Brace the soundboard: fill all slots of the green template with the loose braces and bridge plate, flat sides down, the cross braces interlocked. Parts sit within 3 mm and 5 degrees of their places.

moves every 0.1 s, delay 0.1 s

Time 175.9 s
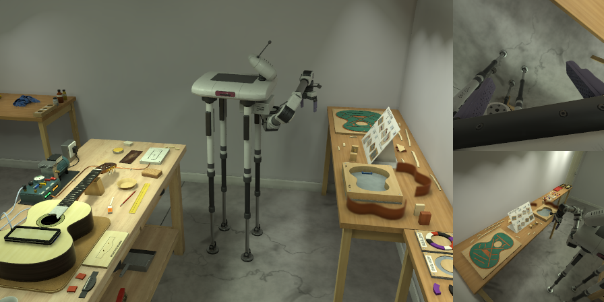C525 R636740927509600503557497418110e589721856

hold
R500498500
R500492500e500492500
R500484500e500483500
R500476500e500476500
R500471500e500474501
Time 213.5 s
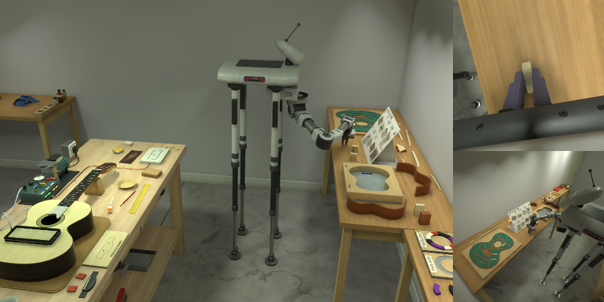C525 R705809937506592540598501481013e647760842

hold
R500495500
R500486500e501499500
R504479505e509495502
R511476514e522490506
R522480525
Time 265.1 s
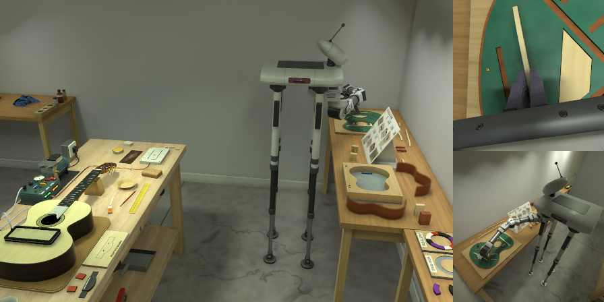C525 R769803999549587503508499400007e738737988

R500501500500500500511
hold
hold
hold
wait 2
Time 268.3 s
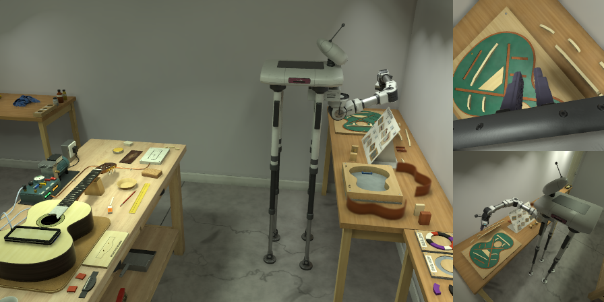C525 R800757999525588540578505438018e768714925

B495480464
R500498498 B493472450
B491466439
B489462431
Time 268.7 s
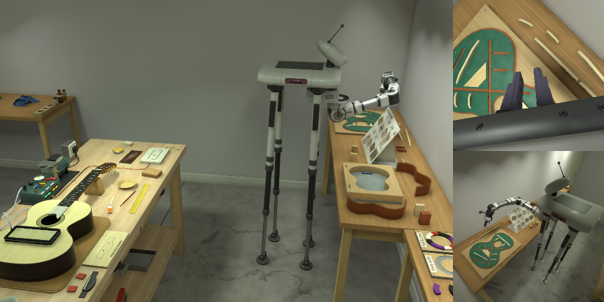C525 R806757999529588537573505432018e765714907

B488459427
B488459427
B489461430
B490466437
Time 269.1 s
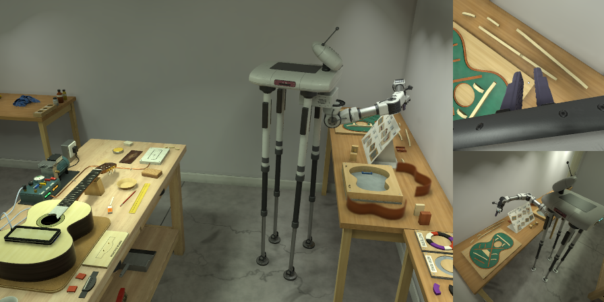C525 R812757963535588531558505419018e751714865

B492472448
B494479461
B497486476
hold
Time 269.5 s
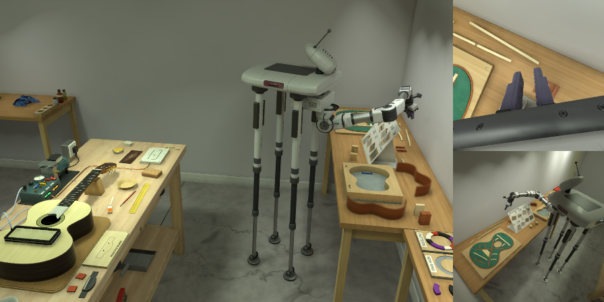C525 R809756923540588526545506411018e734715835

hold
hold
hold
hold
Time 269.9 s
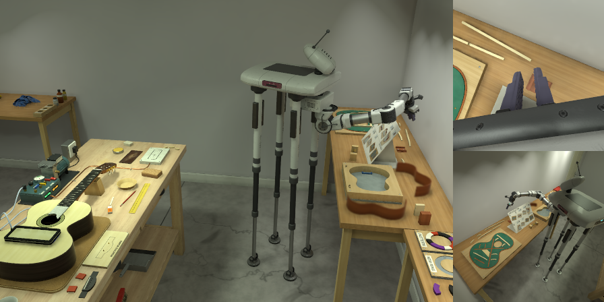C525 R809757919540588525544505410018e732715832

hold
hold
R498504493500497500500
R496508484501494501500
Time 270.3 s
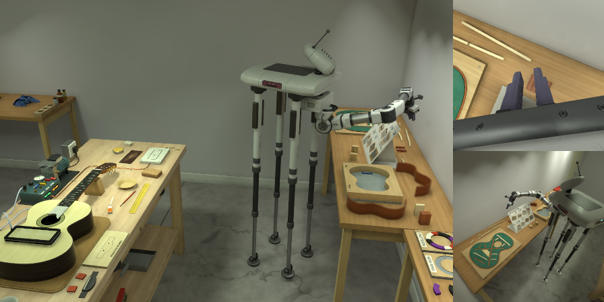C525 R809757918540588525544505410018e732714832

R493514472501489502500
R491519465501486502500
R489523459501483502500
R487525457501482503500
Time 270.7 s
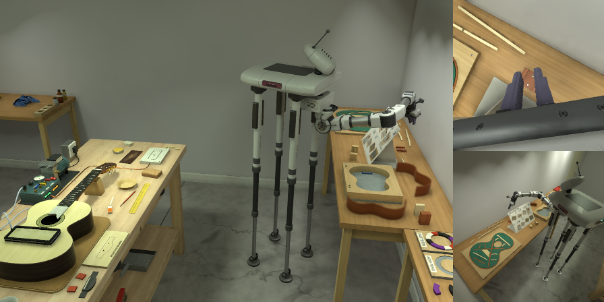C525 R806762909535589530555507417018e729719822

R485526456501481503500
R485527457501481503500
R484527457500481503500
R483527458500481503500
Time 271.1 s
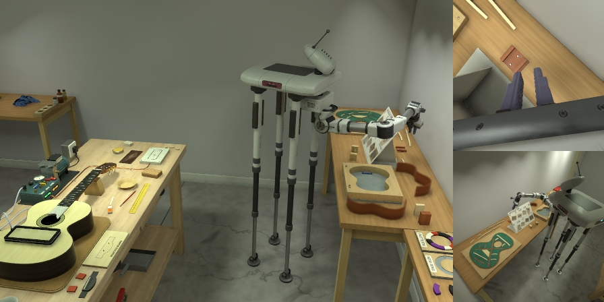C525 R801772892523589539574511433018e722730807

R482527457500481502500
R482527457500482502500
R481526457500482502500
R482525459499482502500
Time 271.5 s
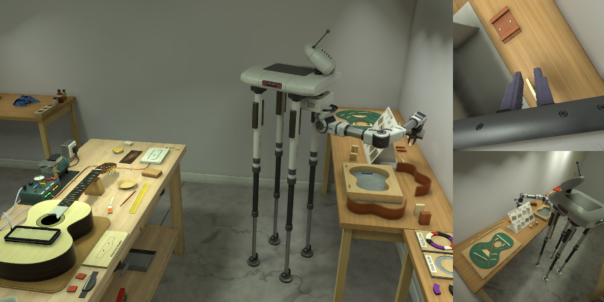C525 R794782875509589544588514455018e714740798

R483524464499483502500
R486522470499486502500
R489520479500490501500
R493517488500493501500
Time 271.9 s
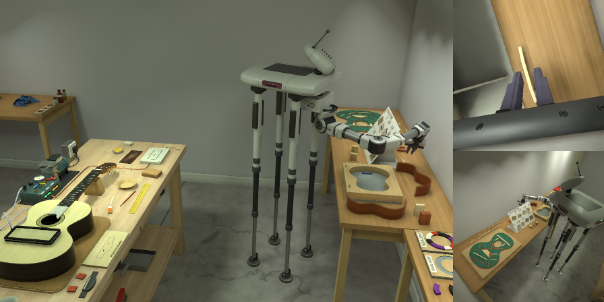C525 R787792860496590544596516476018e709746793

R496511495
hold
hold
hold
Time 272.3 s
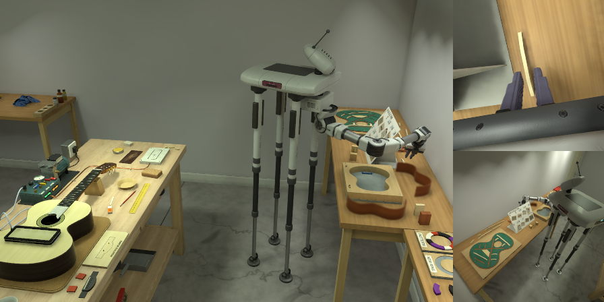C525 R785797857493590544597517482018e707748792

hold
R497506504
R494514508
R493522511
R495526512
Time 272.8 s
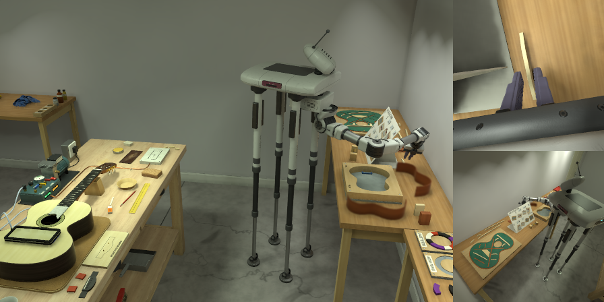C525 R783800859493590544597517482018e707750792

R497524512
R498518509
R499509505
R500503502
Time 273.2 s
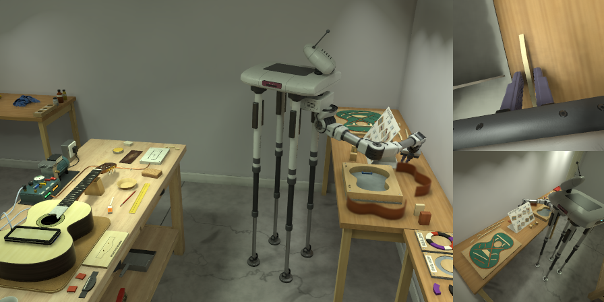C525 R782809863493590544597517481018e707754793

hold
hold
R500500500500500500482
hold
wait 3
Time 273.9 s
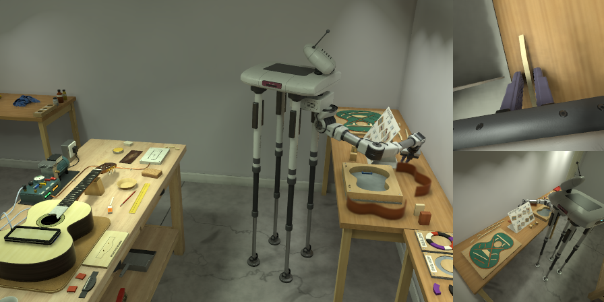C525 R782809863493590544597517481013e707755793

hold
R500498500
R500491500
R501481500
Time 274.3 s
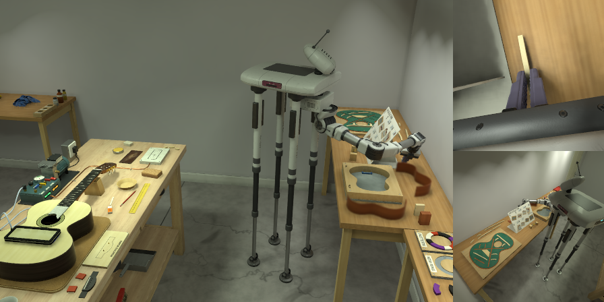C525 R782808863493590544597517481007e707754793

R508470499500502498500
R516462499499505497500
R524456498499509496500
R528453498499512496500
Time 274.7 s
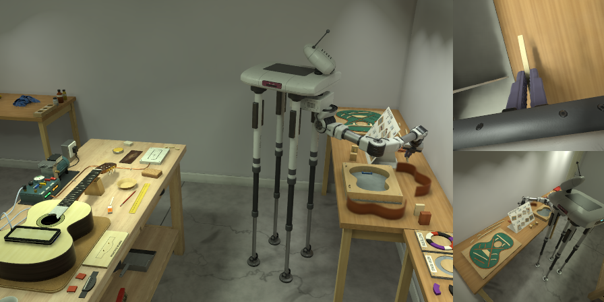C525 R786796863497590543596514477007e709749793

R527450498500514496500
R522448499500515496500
R514447500500515496500
R506447501500515497500
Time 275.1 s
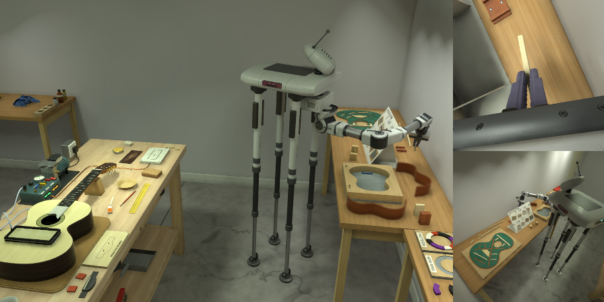C525 R796776862510590542591509459007e711738795

R498452502501514498500
R494459502502512499500
R493469502502509499500
R493478501501506500500
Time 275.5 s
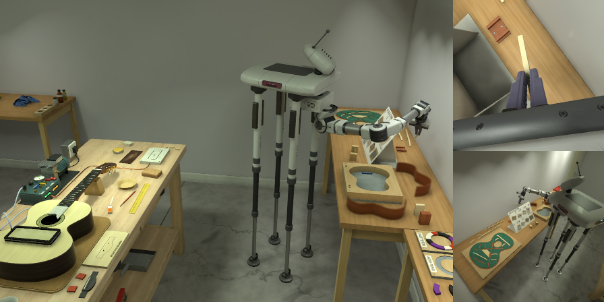C525 R796758863520589540582507443007e709727794

R496489501
R498496501
hold
R500500500
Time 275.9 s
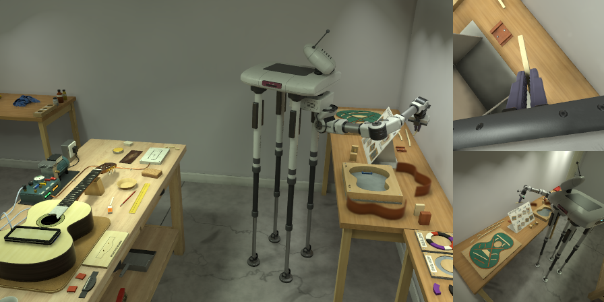C525 R794753863522589540580507440007e707724793

hold
B500501500
B499503501
B497505501
B496508502
B494512502
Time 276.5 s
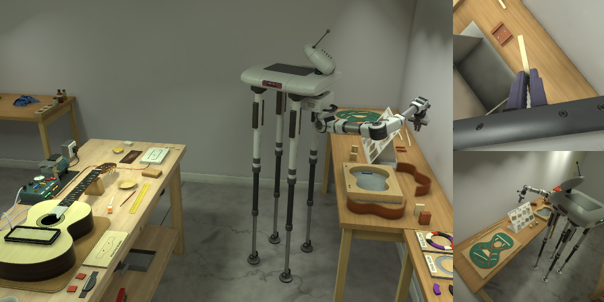C525 R795753865522589540580507440007e708724794

B493515503
B492518503
B491520504
B489523505
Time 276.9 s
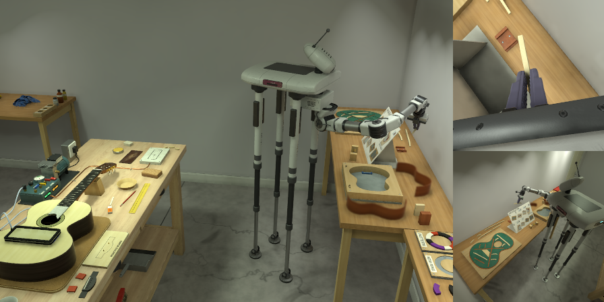C525 R796753872522589540580507441007e709724801

B487526506
B486529506
B486531506
B485533507
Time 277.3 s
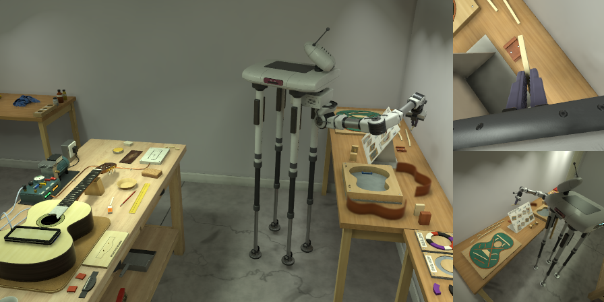C525 R798753886521589540581507442007e713724814

B483535507
B482538508
B481540508
B480541509
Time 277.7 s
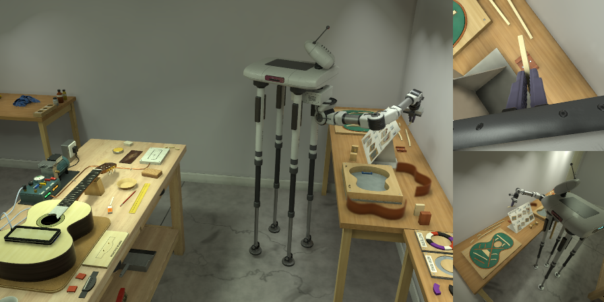C525 R801753905520589541582507444007e717724831

B479543508
B479544509
B479546509
B478547510
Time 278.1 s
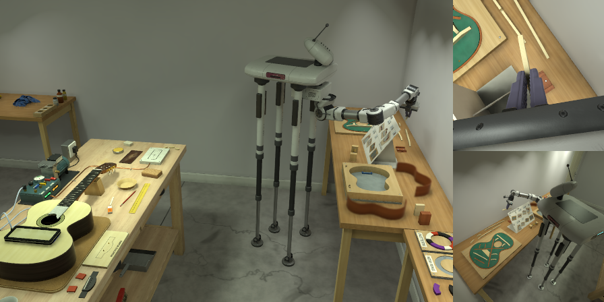C525 R804753928519589541584507445007e722724852

B477548510
B476548510
B476549510
B477550510
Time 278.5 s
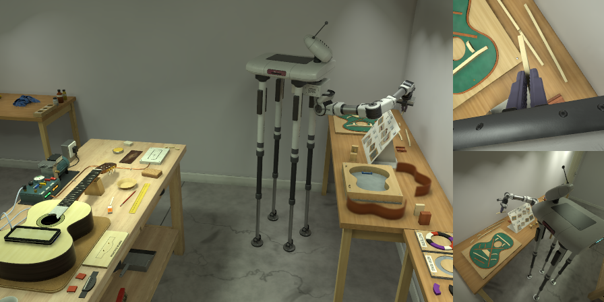C525 R807753955518589542585507448007e727724876

B477550510
B476549510
B476549510
B476549510
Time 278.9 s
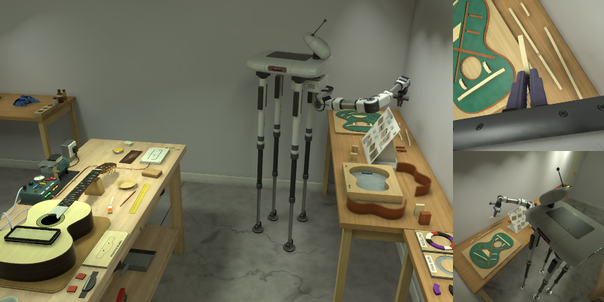C525 R809754982517589542586507450007e731724902

B477549510
B477548510
B478547510
B478546509
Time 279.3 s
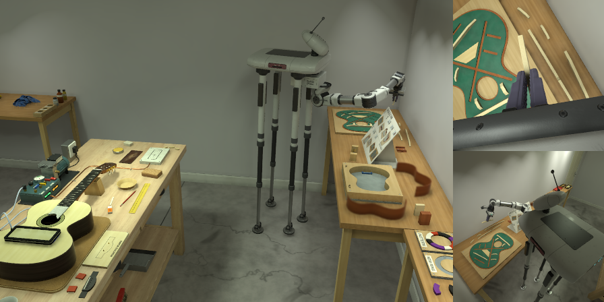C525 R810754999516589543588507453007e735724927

B479545509
B479543509
B480541509
B481539508
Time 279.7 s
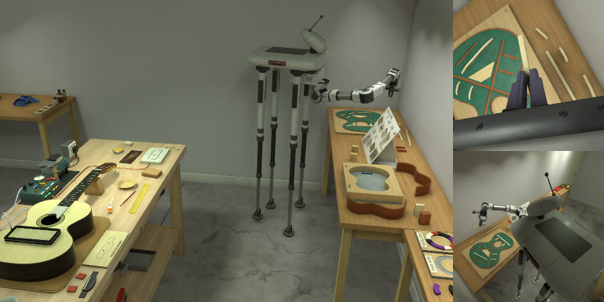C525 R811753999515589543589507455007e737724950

B482538508
B483536507
B484534507
B486531506
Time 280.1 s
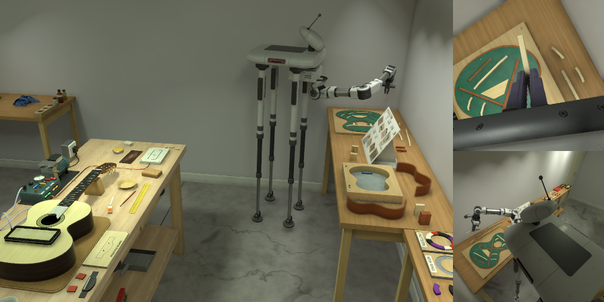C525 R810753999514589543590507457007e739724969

B487528506
B488526505
B489524505
B490521504
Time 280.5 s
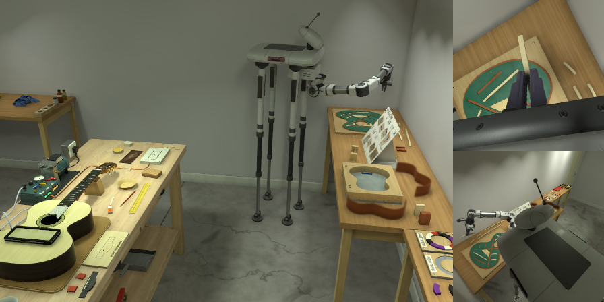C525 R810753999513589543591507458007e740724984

B491518504
B493515503
B495512503
B496508502
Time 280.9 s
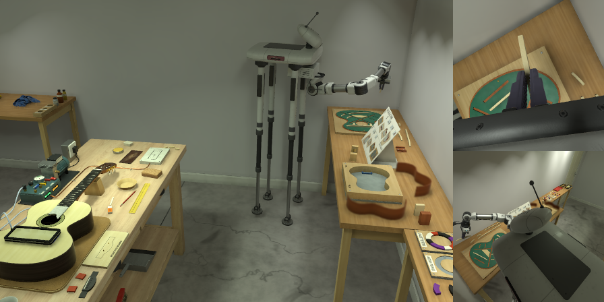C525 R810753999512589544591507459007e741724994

B497505501
B498503500
hold
hold
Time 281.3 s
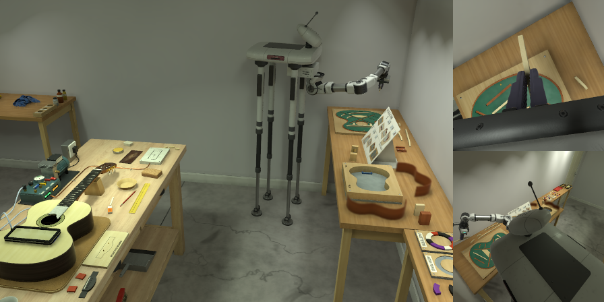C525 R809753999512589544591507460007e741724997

hold
hold
R494506501500503500500
R488513502500507500500
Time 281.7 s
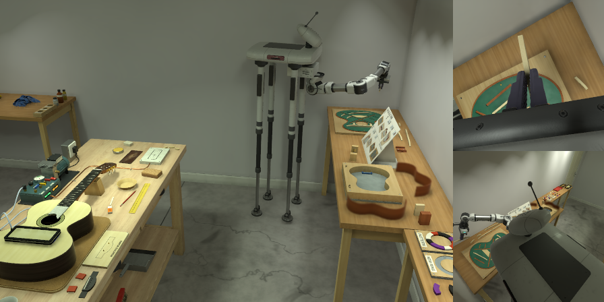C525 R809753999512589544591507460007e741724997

R480521502499511500500
R474527502499514500500
R469533503499516499500
R466536503499518499500
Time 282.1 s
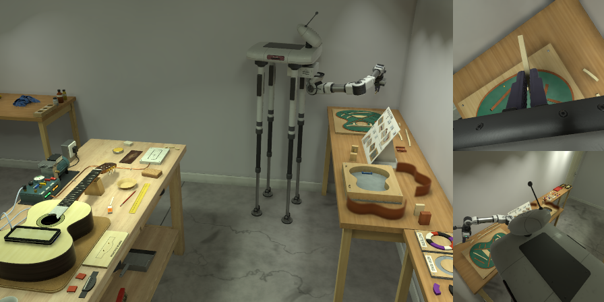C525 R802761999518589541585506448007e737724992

R465537504499519500500
R465537504499519500500
R467537503499519500500e496499497
R470534503499518500500
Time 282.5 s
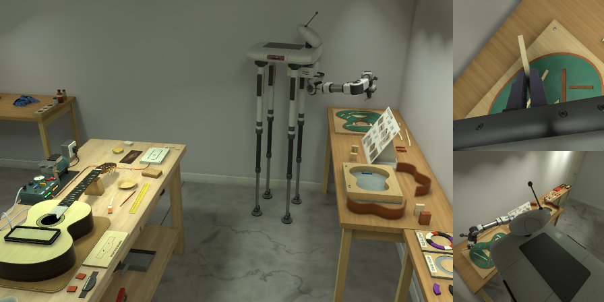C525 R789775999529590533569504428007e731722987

R474529503499519501500
R478523502498519501500
R480519501498519500500
R481517501498519500500
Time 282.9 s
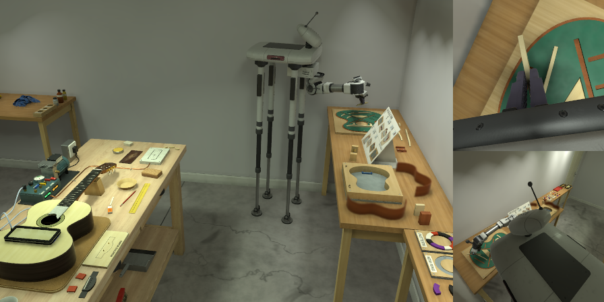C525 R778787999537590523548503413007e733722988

R482516501499519500500
R483516501499518501500
R484516500499516501500
R486515501499514501500
